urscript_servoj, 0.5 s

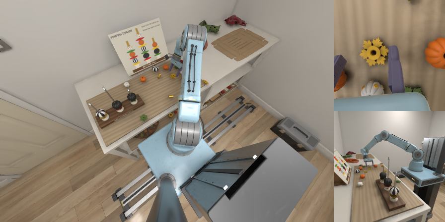R joints 42 61 8 72 -7 86 12, 547 -292 60, -6 54 -84, 99 11 0, 69. Torso joints 554. Camera -8 147 702, 37 -27 -89, -58 -81 0
servoj([0.7406, 1.0629, 0.1322, 1.2540, -0.1279, 1.4965, 0.2108])
rq_move(11)
set_torso([0.554])

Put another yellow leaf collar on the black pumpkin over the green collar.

servoj([0.7449, 1.1070, 0.1282, 1.2682, -0.0982, 1.4291, 0.2117])
